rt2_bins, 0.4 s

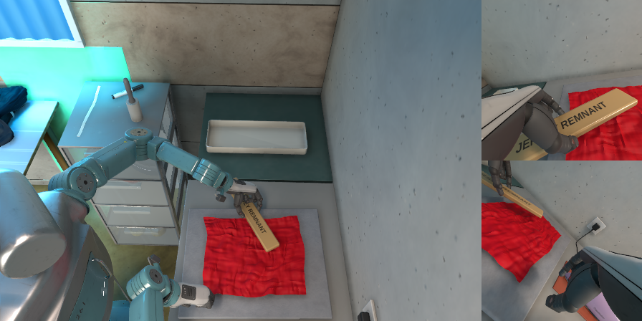R 428 22 118, 0 0 -100, 100 7 0, 27, tips 15 17 125, 15 76 126, 6 43 75. L 561 347 89, 23 -36 -91, -85 -53 -1, 29, tips 15 -15 124, 15 -75 125, 6 -45 63. Camera 567 -306 1194, -4 62 -79, 100 6 0

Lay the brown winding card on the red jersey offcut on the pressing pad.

0 128 128 128 128 128 128 183 128 128 128 128 128 128 128 128 128 118 84 122 128 129 72 217 128 128 128 128 128 128 128 128 128
